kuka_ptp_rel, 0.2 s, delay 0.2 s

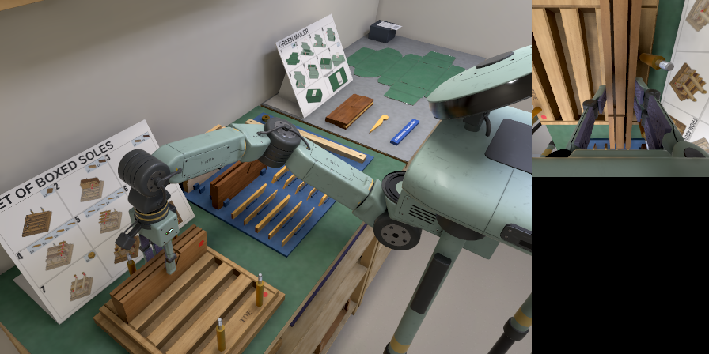R joints -12 114 -83 71 -69 104 -4, 590 445 120, 0 0 -100, 100 1 0, 40. Torso joints 597. Base. Camera 92 779 831, 44 -63 -64, -80 -59 3

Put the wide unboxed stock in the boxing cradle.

PTP_REL {A1 0.00, A2 -0.30, A3 -0.24, A4 0.08, A5 -0.05, A6 -0.06, A7 -0.03}
GRIP(29.5)
